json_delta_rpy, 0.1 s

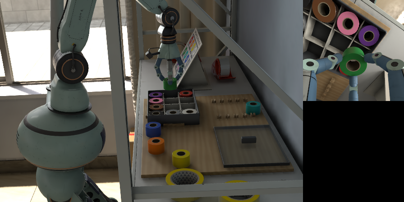R 358 41 123, 0 -1 -100, 19 98 -1, 49, tips 0 -33 146, 28 16 146, -28 16 146. Base. Camera -1 -1599 736, 15 91 -39, 98 -19 -5

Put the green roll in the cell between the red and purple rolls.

{"arm": {"position": {"x": 0.2, "y": 1.9, "z": -5.6}, "rotation": {"roll": -0.1, "pitch": 0.2, "yaw": 0.5}, "grip": 0.24}}
